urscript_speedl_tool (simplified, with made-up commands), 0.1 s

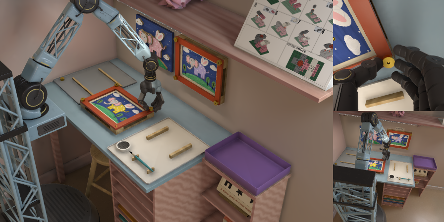R -83 1413 2035, -1 100 0, 96 1 26, 21, tips 0 -23 175, 30 17 177, 0 21 178, -30 18 177. Base. Camera 1482, 0 58 82, 100 0 0

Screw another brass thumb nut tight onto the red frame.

speedl(in_tool([-0.054, 0.008, 0.002, 0.00, 0.00, 0.00]), a=5)
rq_move(247)
set_thumb([0.000, 0.011, -0.007])
set_index([0.000, 0.000, 0.000])
set_middle([0.000, -0.022, -0.001])
set_ring([0.000, -0.017, 0.001])
set_base([0.000, 0.000, 0.00])
